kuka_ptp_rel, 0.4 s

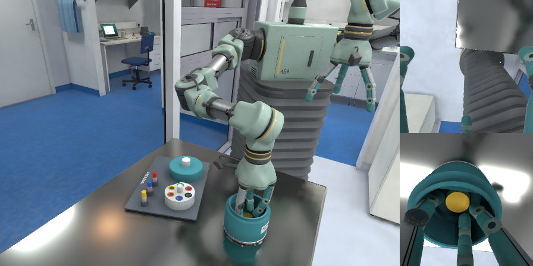R joints 69 38 -66 74 -144 114 51, 587 -288 57, 1 5 -100, -55 84 4, 29, tips 0 -44 156, 9 8 154, -11 3 153. L joints 109 6 -85 88 -113 121 -48, 451 -43 307, 0 0 -100, 0 -100 0, 142, tips 0 82 147, 71 -41 147, -71 -41 147. Torso joints 430. Base. Camera 1069 -500 517, -88 13 -45, 12 99 5

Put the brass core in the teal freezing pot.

R: PTP_REL {A1 5.33, A2 1.00, A3 -1.61, A4 1.68, A5 1.11, A6 4.85, A7 -1.03}
R: GRIP(32.8)
R: SET_thumb({thumb_x 0.0, thumb_y -1.5, thumb_z 0.0})
